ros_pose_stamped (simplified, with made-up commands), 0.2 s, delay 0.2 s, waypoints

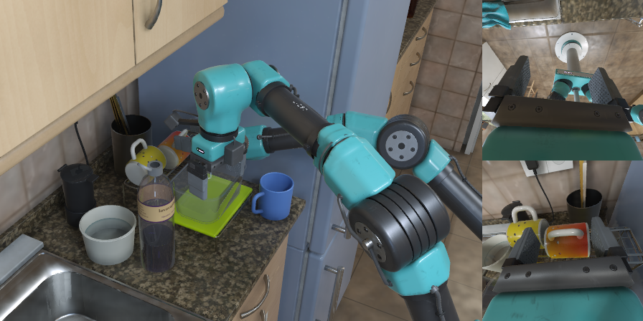R 935 -16 213, 94 32 -13, 32 -95 2, 82. L 592 258 392, 0 0 -100, 0 -100 0, 94. Camera -30 987 1103, 50 -65 -57, -77 -64 5
right_pose: {position: {x: 0.9348, y: -0.0163, z: 0.2132}, orientation: {x: -0.740, y: -0.127, z: -0.653, w: 0.102}}
right_gripper: {position: 0.0815}
left_pose: {position: {x: 0.5916, y: 0.2578, z: 0.3925}, orientation: {x: 1.000, y: 0.000, z: 0.000, w: 0.000}}
left_gripper: {position: 0.0940}

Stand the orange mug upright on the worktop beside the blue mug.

right_pose: {position: {x: 0.9595, y: -0.0081, z: 0.2065}, orientation: {x: -0.740, y: -0.127, z: -0.653, w: 0.102}}
left_pose: {position: {x: 0.5918, y: 0.2579, z: 0.3925}, orientation: {x: 1.000, y: 0.000, z: 0.000, w: 0.000}}
